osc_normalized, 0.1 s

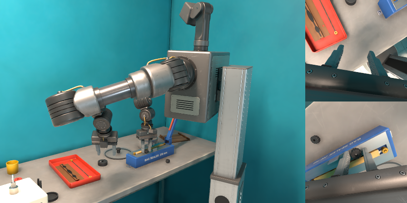R 368 -139 84, 0 0 -100, 57 82 0, 32. L 414 178 169, 20 -39 -90, -89 -46 1, 59. Base. Camera -288 1141 656, 43 -88 -20, -89 -45 4

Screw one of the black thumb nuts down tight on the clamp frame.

[0.000, 0.000, 0.000, 0.000, 0.000, 0.044, 1.00, 0.000, 0.000, 0.000, 0.000, 0.000, 0.000, -0.08, 0.000, 0.000, 0.000]
